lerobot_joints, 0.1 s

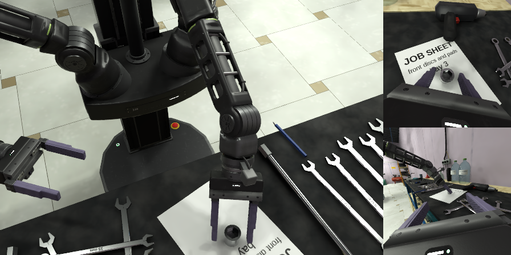R joints 105 25 67 116 53 67 39, 478 -298 114, 59 80 -7, 80 -57 17, 110. L joints -48 52 -50 79 46 35 137, 720 0 28, 55 -27 -79, -45 -89 0, 66. Torso joints 542. Camera 959 -182 796, -57 22 -79, 38 93 -2
{"right_j1.pos": 104.6, "right_j2.pos": 24.7, "right_j3.pos": 66.7, "right_j4.pos": 115.7, "right_j5.pos": 52.9, "right_j6.pos": 67.4, "right_j7.pos": 39.3, "right_grip.pos": 100, "left_j1.pos": -47.5, "left_j2.pos": 52.4, "left_j3.pos": -50.0, "left_j4.pos": 78.7, "left_j5.pos": 46.2, "left_j6.pos": 34.6, "left_j7.pos": 137.3, "left_grip.pos": 60, "t1.pos": 541.5}

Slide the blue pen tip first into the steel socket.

{"right_j1.pos": 104.7, "right_j2.pos": 24.7, "right_j3.pos": 66.8, "right_j4.pos": 115.7, "right_j5.pos": 53.0, "right_j6.pos": 67.4, "right_j7.pos": 39.2, "right_grip.pos": 100, "left_j1.pos": -49.0, "left_j2.pos": 50.1, "left_j3.pos": -51.6, "left_j4.pos": 79.9, "left_j5.pos": 44.7, "left_j6.pos": 36.3, "left_j7.pos": 137.8, "left_grip.pos": 60, "t1.pos": 541.6}
